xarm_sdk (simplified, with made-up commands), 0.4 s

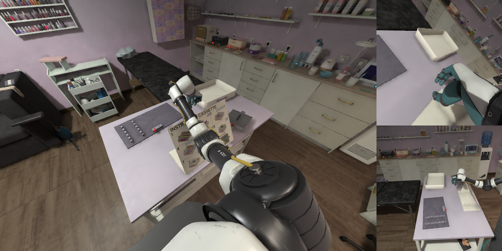R 553 -514 220, 0 0 -100, 36 -93 0, 23, tips 15 28 124, 24 66 125, 6 66 125, -10 40 66, -21 39 60. Base. Head -40 45. Camera 53 -60 712, 54 -45 -71, -64 -77 0
arm.set_servo_cartesian([552.9, -514.1, 219.8, 180.0, 0.1, 21.0])
arm.set_gripper_position(202)
arm.move_thumb(14.7, 28.0, 124.0)
arm.move_index(23.7, 65.5, 125.3)
arm.move_middle(6.2, 66.0, 124.8)
arm.move_ring(-9.8, 40.0, 66.2)
arm.move_little(-21.4, 39.2, 59.9)
base.move(0.0, 0.0, 0.0)
head.move(-40.1, 45.1)

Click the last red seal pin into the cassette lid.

arm.set_servo_cartesian([553.2, -512.8, 219.9, 180.0, 0.1, 21.0])
arm.move_thumb(15.3, 27.3, 124.0)
arm.move_index(24.4, 65.8, 125.4)
arm.move_middle(6.2, 66.8, 125.0)
arm.move_ring(-9.8, 40.1, 65.7)
arm.move_little(-21.3, 38.6, 59.5)
base.move(-2.6, 14.8, 11.3)
